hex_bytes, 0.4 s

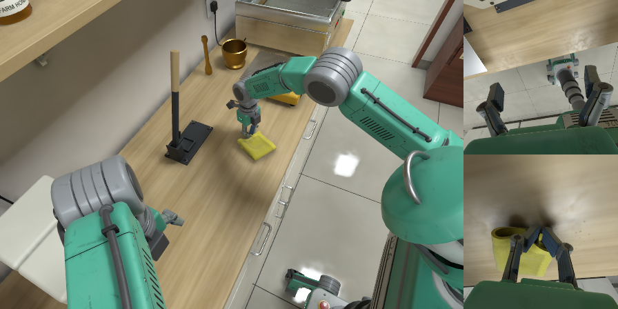R 34 817 699, 5 100 -6, 76 0 65, 8. L -154 480 144, 0 100 0, 48 0 88, 116. Base. Camera 828, -4 80 60, 100 4 0

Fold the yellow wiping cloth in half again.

7FF7D3800800800800F8C7FF8047FF800800800000800800800
